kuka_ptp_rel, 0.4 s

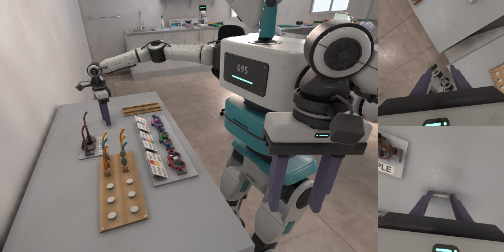R joints 93 55 -113 45 -74 77 -17, 523 -570 17, 0 0 -100, 6 -100 0, 62. L joints 110 82 -81 122 -72 113 -76, 320 370 220, 0 0 -100, 87 -50 0, 60. Torso joints 368. Base. Camera 604 541 534, -39 -79 -48, -89 46 -3

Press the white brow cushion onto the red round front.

R: PTP_REL {A1 -0.32, A2 -0.20, A3 0.06, A4 -0.40, A5 0.13, A6 -0.15, A7 -0.21}
R: GRIP(22.4)
